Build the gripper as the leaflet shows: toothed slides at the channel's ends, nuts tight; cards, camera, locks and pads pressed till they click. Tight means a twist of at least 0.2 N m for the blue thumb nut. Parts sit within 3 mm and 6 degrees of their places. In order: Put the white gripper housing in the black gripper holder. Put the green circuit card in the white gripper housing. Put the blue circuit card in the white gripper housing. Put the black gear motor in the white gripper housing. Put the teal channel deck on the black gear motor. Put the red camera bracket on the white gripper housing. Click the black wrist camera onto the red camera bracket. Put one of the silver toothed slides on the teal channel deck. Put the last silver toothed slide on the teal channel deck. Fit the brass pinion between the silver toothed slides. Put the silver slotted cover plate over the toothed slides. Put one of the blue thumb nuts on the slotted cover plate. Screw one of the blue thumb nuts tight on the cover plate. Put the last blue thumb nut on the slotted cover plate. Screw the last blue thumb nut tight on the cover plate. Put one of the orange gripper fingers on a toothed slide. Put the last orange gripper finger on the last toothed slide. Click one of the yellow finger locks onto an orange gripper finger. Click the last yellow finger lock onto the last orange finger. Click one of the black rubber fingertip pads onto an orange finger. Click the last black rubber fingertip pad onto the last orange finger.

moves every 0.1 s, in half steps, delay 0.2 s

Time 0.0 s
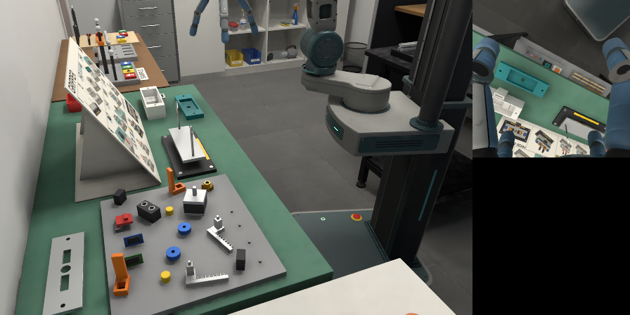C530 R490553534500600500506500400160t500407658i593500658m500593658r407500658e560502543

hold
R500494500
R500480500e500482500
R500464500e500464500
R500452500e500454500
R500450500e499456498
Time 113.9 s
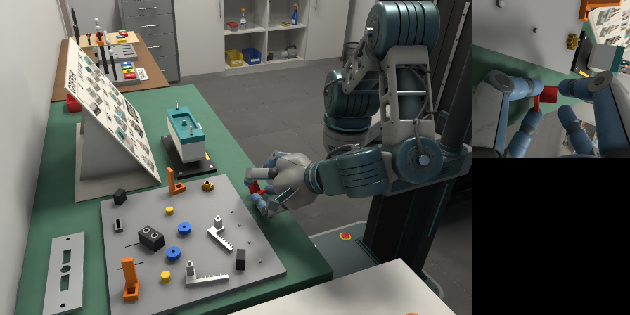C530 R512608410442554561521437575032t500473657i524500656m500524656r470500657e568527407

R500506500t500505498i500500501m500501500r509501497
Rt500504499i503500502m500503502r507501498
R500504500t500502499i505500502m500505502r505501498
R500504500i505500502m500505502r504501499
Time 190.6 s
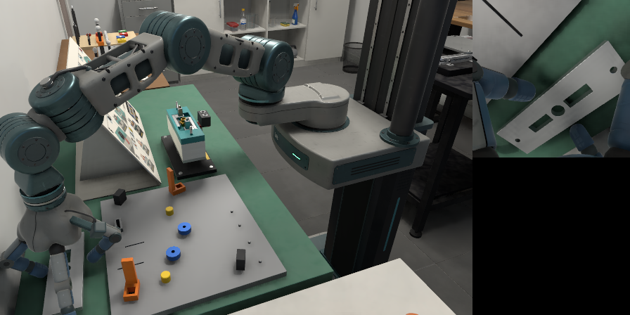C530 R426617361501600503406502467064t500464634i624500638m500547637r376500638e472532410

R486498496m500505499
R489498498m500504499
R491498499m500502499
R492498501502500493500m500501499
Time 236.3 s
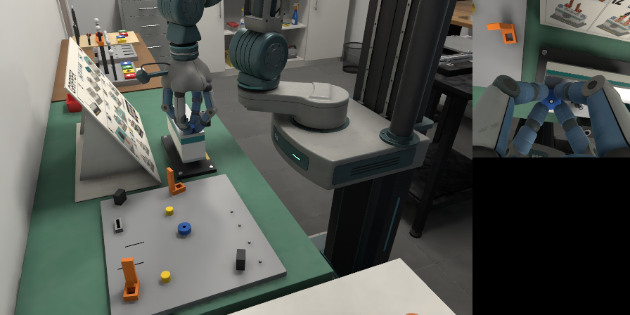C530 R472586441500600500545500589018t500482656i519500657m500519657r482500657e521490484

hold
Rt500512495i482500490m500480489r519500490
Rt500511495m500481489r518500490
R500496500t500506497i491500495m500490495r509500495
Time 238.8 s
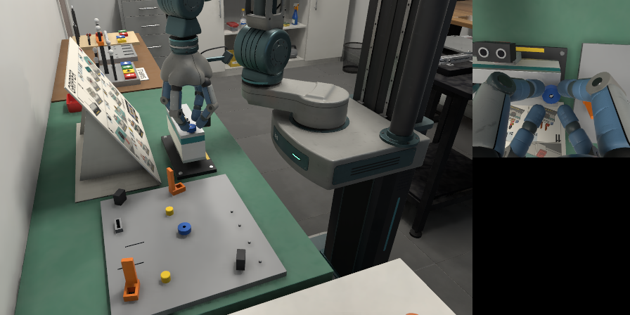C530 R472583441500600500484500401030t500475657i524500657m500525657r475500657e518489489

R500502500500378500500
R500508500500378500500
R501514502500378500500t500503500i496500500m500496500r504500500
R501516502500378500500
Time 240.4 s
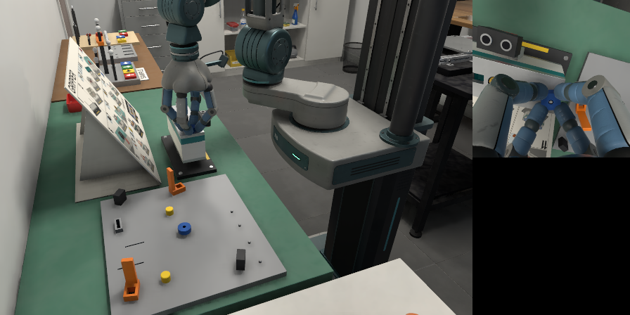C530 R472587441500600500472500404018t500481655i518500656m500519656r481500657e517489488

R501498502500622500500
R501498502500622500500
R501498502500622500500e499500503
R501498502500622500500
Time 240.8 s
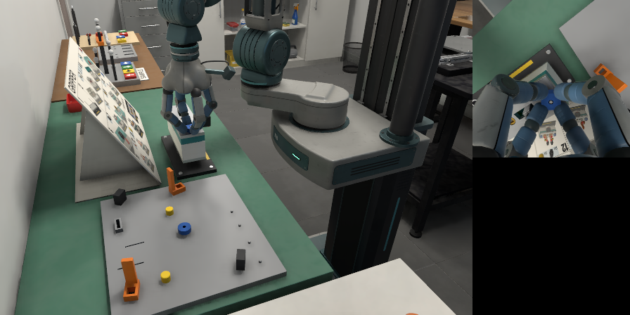C530 R472587441500600500404500471018t500481655i518500656m500519656r481500656e518489487

R501498502500622500500
R501498502500622500500
R501498502500622500500
R501498502500624500500
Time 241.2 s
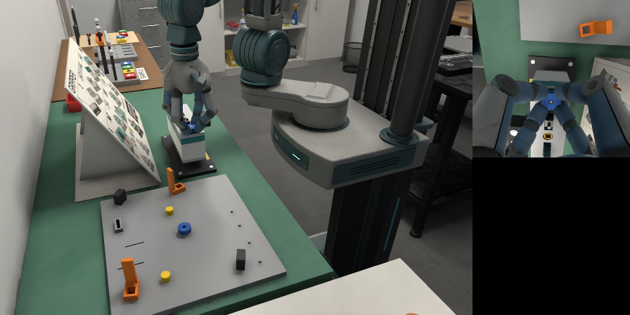C530 R472587441500600501417500556018t500481655i518500656m500519656r481500656e518489486

R503498501500624500500
R503498501501622502500
R503498501501622502500e506502498
R502498499500622500500
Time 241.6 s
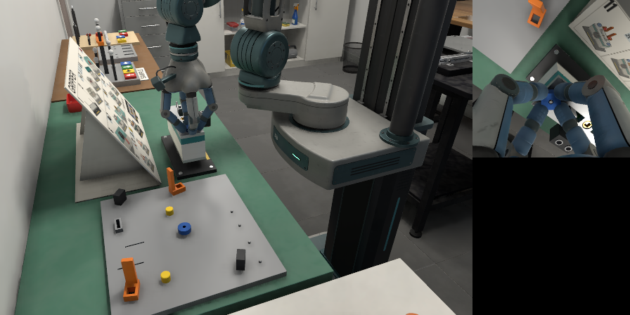C530 R472587441500600500481500598018t500481655i518500656m500519656r481500656e519489485

R502498499500596500500
R502498499500548500500
Rt500514493m501475485
R502498499500500500500m501475485
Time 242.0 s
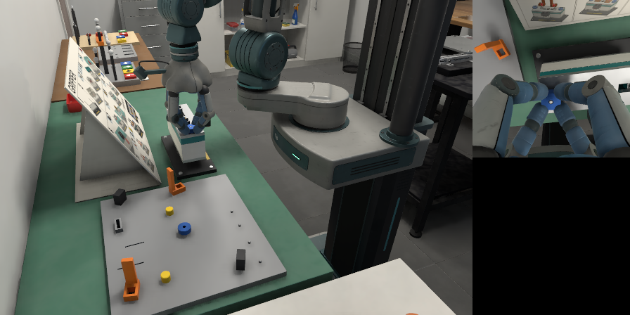C530 R472587441500600500559500581018t500481655i518500656m500519656r481500656e521490484

Rm501475485
R502496499t500511495i480500489m501481489r519500490
R502492499t500504498i493500497m500493497r507500497
R502486499500490500500t500499500i501500500m500501500r499500500
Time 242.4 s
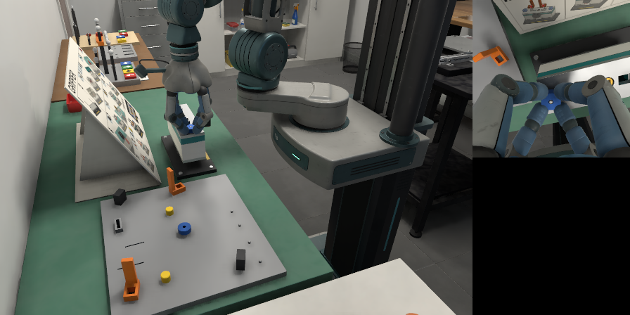C530 R472587441500600500564500577019t500481656i518500656m500519656r481500656e521490484

R502480499500452500500t500498500i502500500m500502500r498500500
R500478500500410500500
R500490500500390500500i503500500m500503500r497500500
R498498501500386500500t500498500i503500500m500503500r497500500
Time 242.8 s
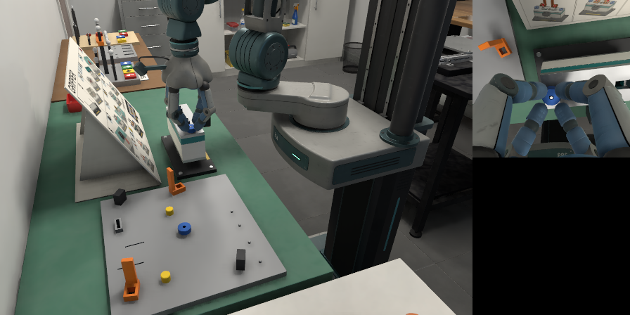C530 R473583441500600500536500593022t500479656i520500657m500520656r479500657e522490486

R500500500500384500500t500497501i503500501m500503501
R500500500499384498500i503500501m500503501r498500501
R500500500499384498500
R500500500500386500500
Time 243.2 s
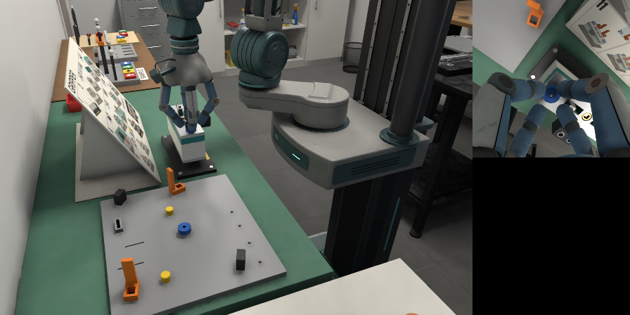C530 R472583441500600500464500593027t500477656i523500657m500523657r476500657e521489487

R500500500500386500500t500499501
R500500500500386500500
R500500500500384500500
R500500500500384500500
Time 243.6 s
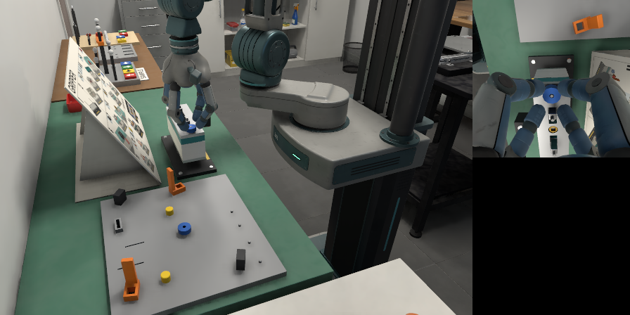C530 R472583441500600500404500526031t500475658i525500658m500525657r475500658e519489488

R500500500500386500500
R500500500502386499500
R500500500502384499500
R500500500500384500500
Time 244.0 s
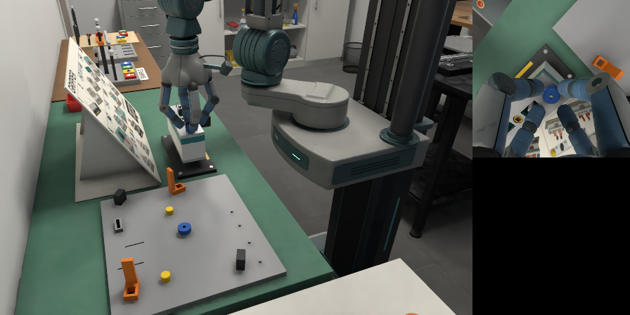C530 R472583441500600500416500446031t500475658i525500658m500525657r475500658e519489488

R500500500500386500500
R500500500500386500500
R500506500500386500500
R500510500500386500500t500506500i495500500m500495500r506500500
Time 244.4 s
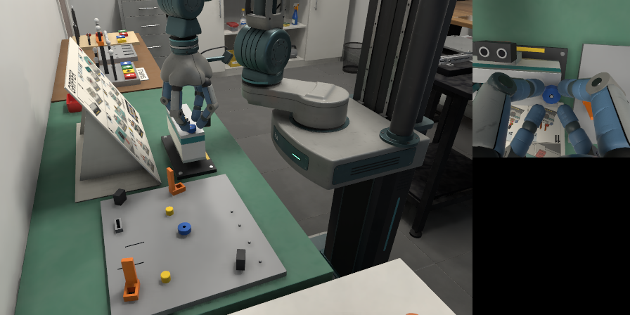C530 R472583441500600500484500401031t500475658i525500658m500525657r475500658e518489489

R500514500500384500500
R500514500500392500500t500506500i495500500m500495500r506500500
R500510500502432499500t500502500r502500500
R500506500500480500500t500508496i489500495m500490495r512500494
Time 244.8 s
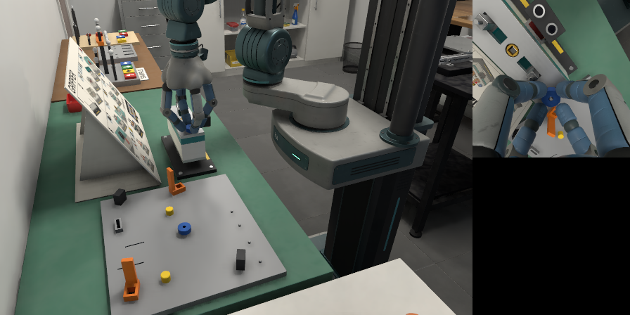C530 R472586441500600500561500421022t500480658i521500658m500521658r479500658e517489488

R500504500500534500500t500514492i480500489m500479489r522500488
R500502500500576500500t500517491i476500486m500476486r526500485
R502500499500596500500t500516491i476500486m500475486r526500485
R502500499500600500500t500517491i474500485m500474485r527500484
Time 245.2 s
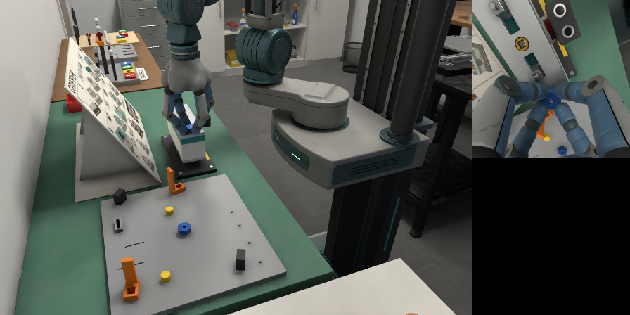C530 R472586441500600500548500412019t500482657i519500657m500520657r481500657e517489488

R500500500500600500500m500474484r527500483e497500503
R500500500500598500500
R500500500500598500500
R500500500500592500500
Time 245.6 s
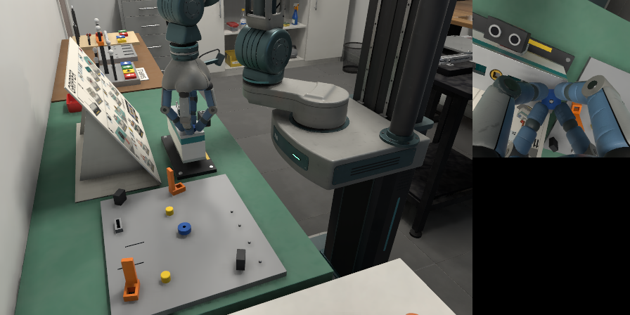C530 R472586441500600500479500402018t500482657i519500657m500519657r481500657e517489488

R500500500500558500500
R500500500500522500500
Rt500515492i477500487m500477487r524500486
Rt500517491i474500485m500474485r527500484
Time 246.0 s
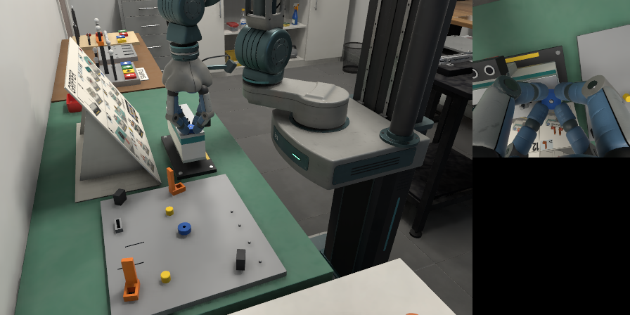C530 R472586441500600500440500420018t500482657i519500657m500519657r481500657e517489488

hold
R500500500500516500500
R500500500500542500500
R500500500500562500500
R500500500500570500500
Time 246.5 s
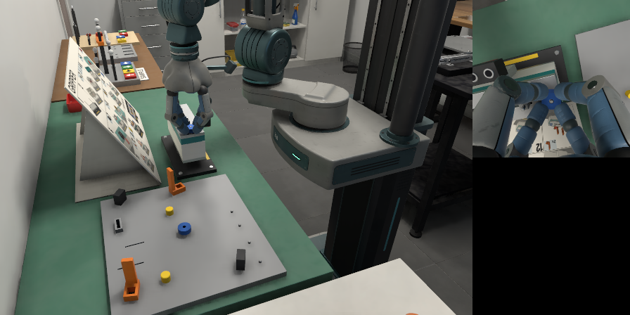C530 R472586441500600500433500425018t500482657i519500657m500519657r481500657e517489487

R500500500500570500500t500512494i482500490m500481490r520500489
R500500500500570500500t500513493i480500488m500479488r522500487
R500500500500570500500t500515492i477500487m500477487r524500486
R500500500500570500500t500517491i474500485m500474485r527500484
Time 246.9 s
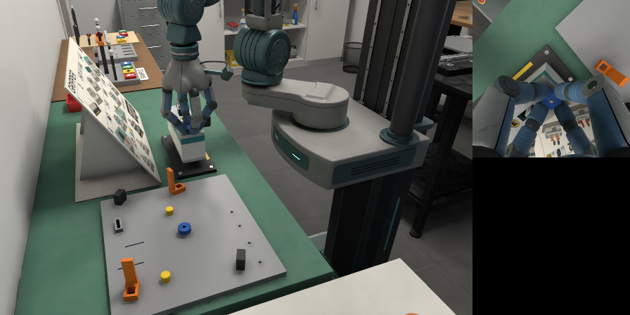C530 R472586441500600500404500472018t500482657i519500657m500519657r481500657e518489487

R500500500500570500500
R500500500501570502500
R500500500501570502500m499474484e499500503
R500500500500570500500
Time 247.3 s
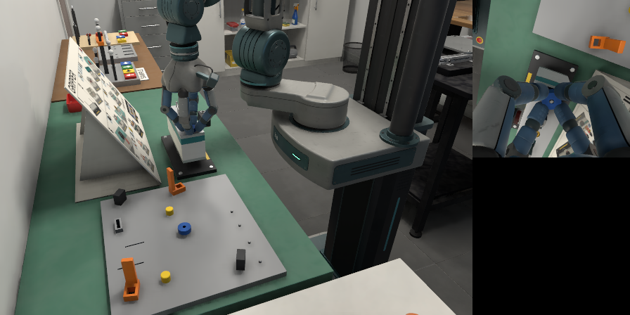C530 R472586441500600500401500515018t500482657i519500657m500519657r482500657e518489487

R500500500500560500500
R500500500500544500500
R500500500500492500500
hold
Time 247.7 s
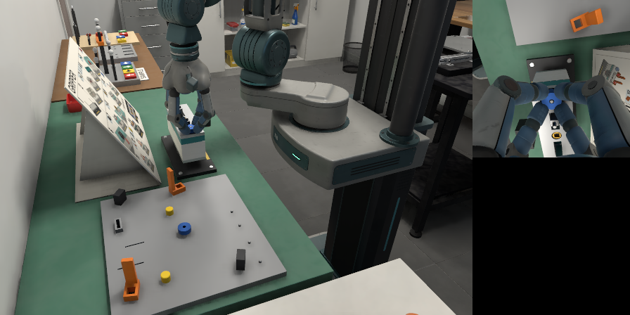C530 R472586441500600501417500555018t500482657i519500657m500519657r482500657e518489487

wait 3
Rt500512494i480500489m499480489r520500489
Rt500504498i493500497m500493497r507500497
Rt500499500i501500500m500501500r499500500
Rt500497500i503500500m500503500r497500500
hold
hold
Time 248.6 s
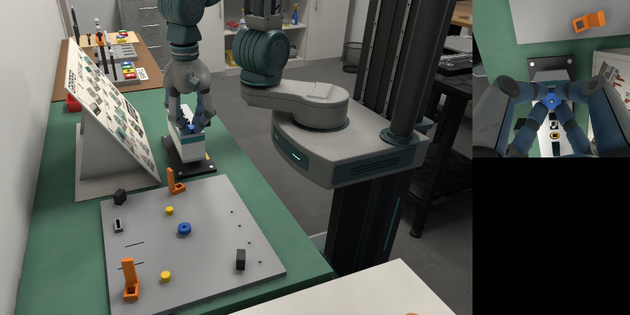C530 R472586441500600501413500549023t500479657i521500657m500522657r479500657e518489487

hold
R500494500t500499500r499500500
R500484500i501500500
R500474500t500499501m500501501
R500470494500496500500t500495501i505500501m500505501r495500501
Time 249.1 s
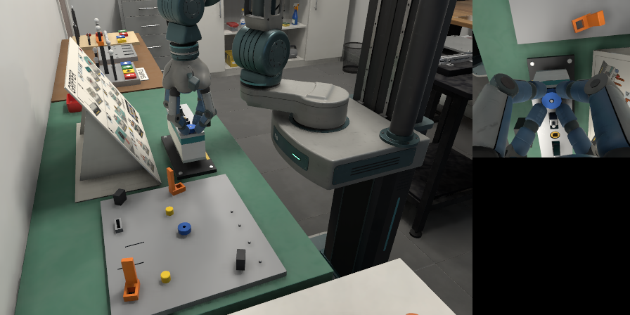C530 R472585441500600501413500549025t500478657i522500657m500522657r478500657e519489487

R501472461500474500500r495500500
R501478425500446500500t500496500
R502486408500422500500i502500500r498500500
R502494408500408500500
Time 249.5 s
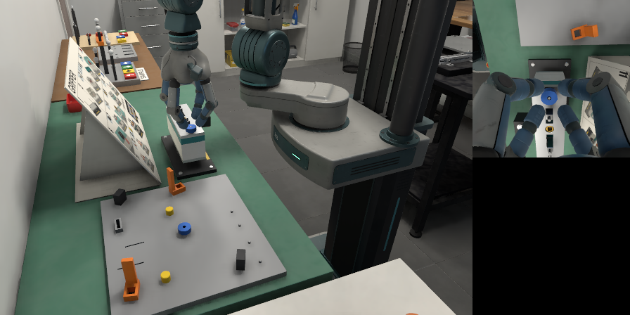C530 R473580436500600500408500538033t500474658i526500658m500526658r474500657e519489487

R502500415500402500500
R501504417500400500500
R502512421499400498500
R501522425497402499500
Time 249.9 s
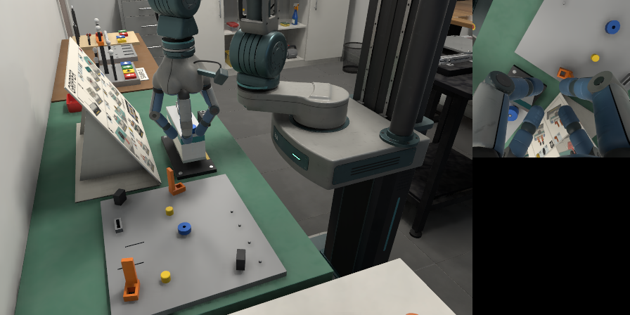C530 R473579417500600501404500473035t500473657i527500658m500527658r473500657e511489475

R500534428498402501500
R500544428498402501500
R501558425498402501500
R501572425498408501500
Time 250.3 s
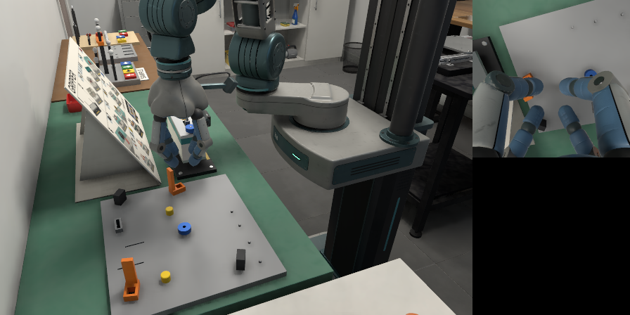C530 R473585400501600500454501411035t500473657i527500658m500527658r473500657e504491458

R502576434498440501500
R502570444498476501500
R501554460
R501536472e489524470
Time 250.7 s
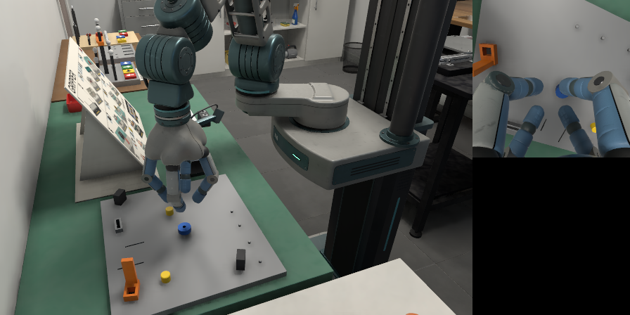C530 R473600385501600500497500400035t500473657i527500658m500527658r473500657e499497441

R502518487
hold
hold
R498500501500500500500
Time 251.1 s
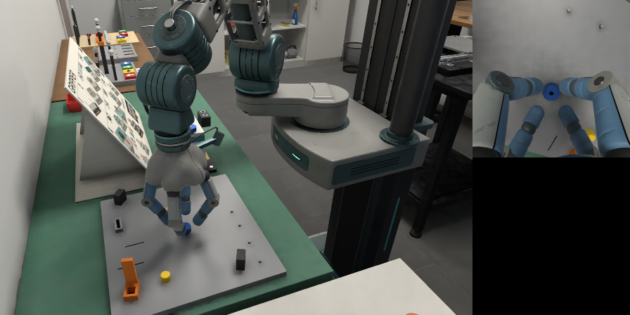C530 R473605382501600500497500400035t500473657i527500658m500527658r473500657e497500437

hold
hold
R502508499501500502500
R502518499
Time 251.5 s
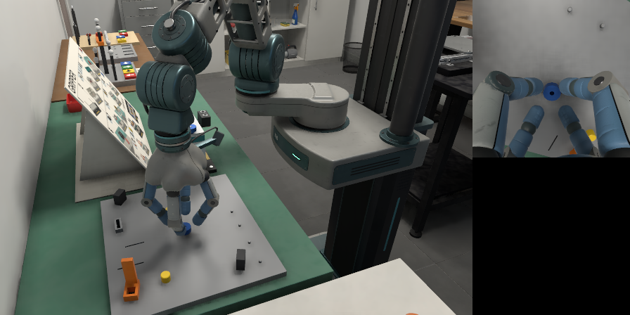C530 R473606382501600500497500400035t500473657i527500658m500527658r473500657e497500437

R500520500
R500516500t500506500i494500500m500493500r506500500
R500512500t500512500i488500500m500487500r512500500
Rt500512500i488500500r512500500
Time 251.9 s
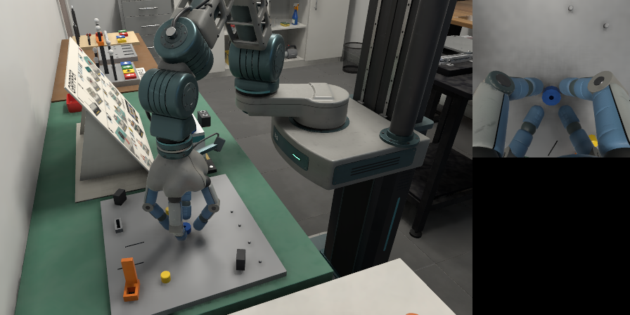C530 R473609382500600500497500400033t500474658i526500658m500526658r474500658e497501435

R500504500t500504498i494500497m500493497r506500497
Rt500508495i487500493m500486492r512500493
Rt500513491i479500487m500478486r520500487
Rt500514492i479500488m500478487r521500488
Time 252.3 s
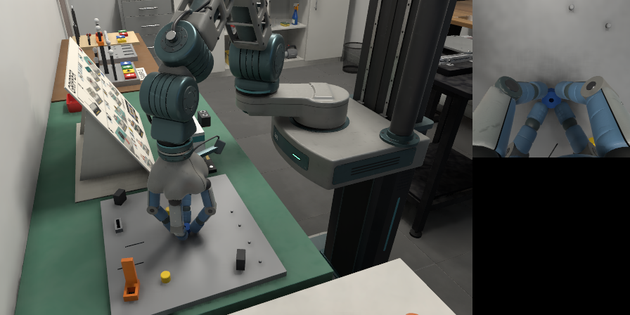C530 R473610382500600500497500400019t500481657i520500657m500519658r481500657e497502434

Rt500511494i483500490m500482490r517500491
Rt500508496i486500493m500485492r513500493
hold
R500498500
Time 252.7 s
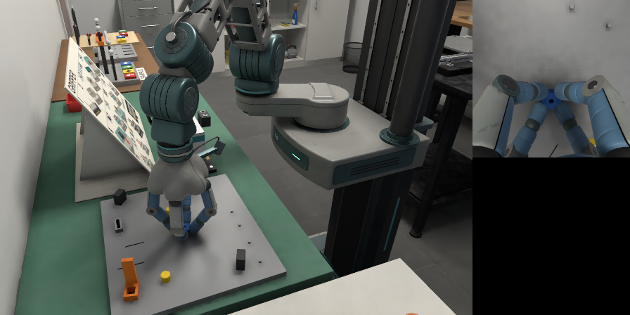C530 R473610382500600500497500400018t500481656i519500657m500519657r481500657e497502434

R500490500
R500480500
R500472500
R497460516
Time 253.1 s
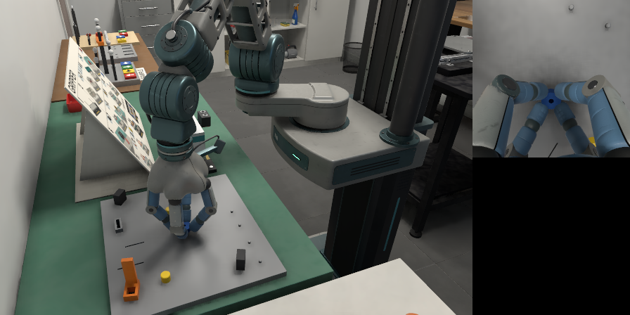C530 R473608382500600500497500400019t500481656i519500657m500519657r481500657e497501435

R493446541
R490436567500496500500
R488428581502488499500t500509496i485500492m500484491r514500493
R488428587502476499500t500511495i483500491m500482490r517500491
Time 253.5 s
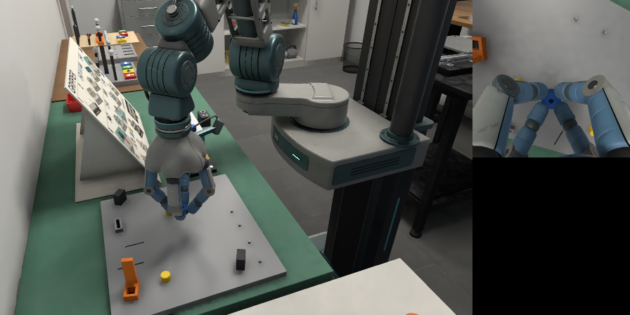C530 R472598389499600500498500400019t500481656i519500657m500519657r481500657e500496446

R485432592502462499500t500512494i481500489m500480488r519500490
R486442598502450499500t500513494i480500489m500479488r520500489
R484452605502444499500
R483464610502438499500
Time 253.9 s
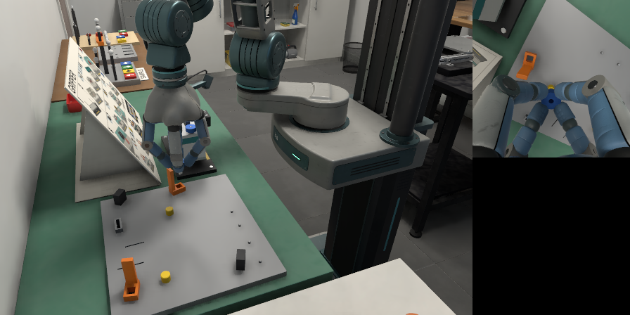C530 R469584408499600500523500403018t500481656i519500656m500518657r481500656e505491465

R483476614501436497500
R483488614502434499500
R483494614502434499500
R483498614502434499500
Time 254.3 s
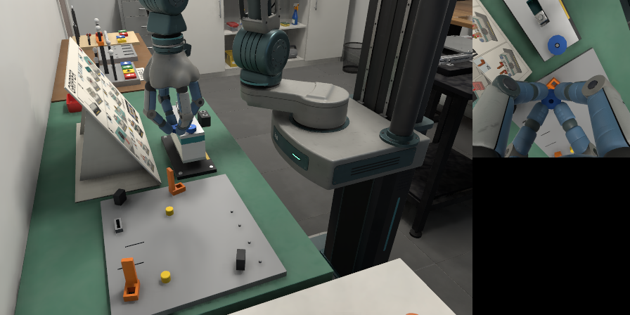C530 R466578432500600499564500423018t500481656i519500656m500518657r481500656e513489482

R483500614500436500500
R483500614500438500500
R483500614502442499500
R483504608503450501500
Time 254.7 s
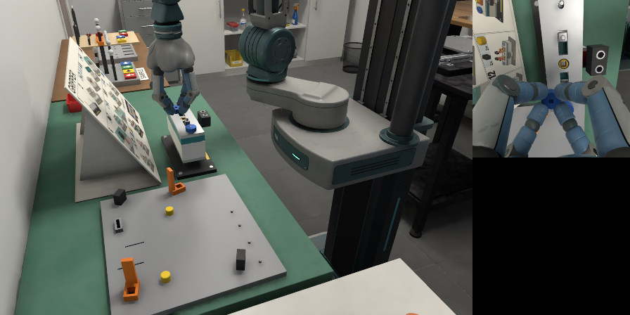C530 R462578456500600499592499460018t500481656i519500656m500518657r481500656e520489493

R484506594501462502500
R490510569500474500500
R495518540502484499500
R496518518
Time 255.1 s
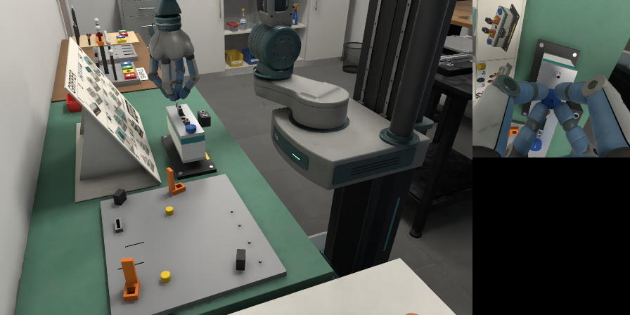C530 R460579476500600499599499488018t500481656i519500656m500518657r481500656e523489498

Rt500510495i483500491m500482490r517500491
Rt500508496i487500493m500485492r513500493
hold
hold
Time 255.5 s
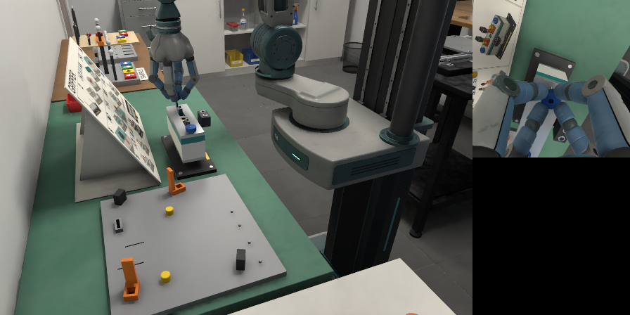C530 R459581478501600500600499491018t500481656i519500657m500519657r481500657e523489498

R500502500
R500506500
R499510498
R499512498
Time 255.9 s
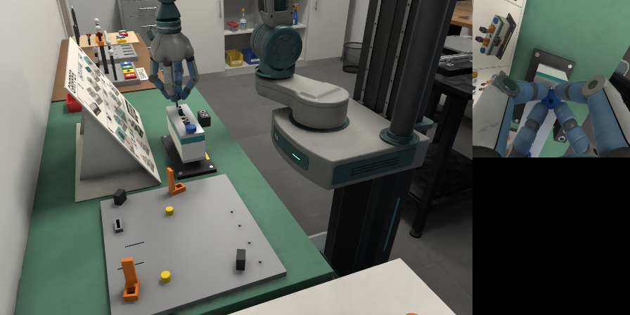C530 R459582478501600500600500491019t500481656i519500656m500519657r481500656e522489498

R500512500
R500512500
R500512500
R500510500
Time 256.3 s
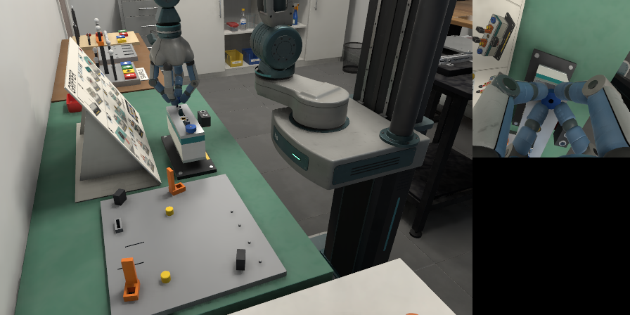C530 R459584478501600500600499491019t500481656i519500656m500519657r481500656e521489497

R500508500
R500500500t500510496i484499492m500483491r515499492
Rt500510495i483499491m500482490r516499491
Ri483499491
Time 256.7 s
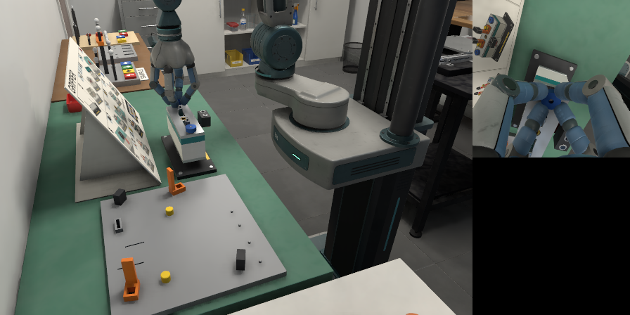C530 R459585478500600500600500491018t500481656i519500656m500518657r481500656e521489497

Ri483499491r516499492
Ri483499491r516499492
hold
R500500500500502500500t500509496i484499492m500483491r515499493
R500500500500536500500t500510495i483499491m500482490r517499491
R500500500500582500500i482499491m500481490r517499491
R499500498500608500500t500512495i481499490m500480489r519499490
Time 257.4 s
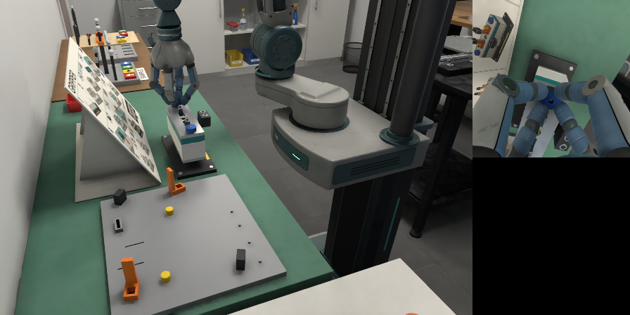C530 R459585478501600500598500481018t500481656i519500656m500518657r481500656e521489497

R499500498500614500500t500513493i478499488m500477487r521499488
R500500500500614500500t500515492i476499486m500475485r524499486
R500500500502614499500t500516492i475499485m500474484r525499486
R500500500502614499500i475499485r525499486
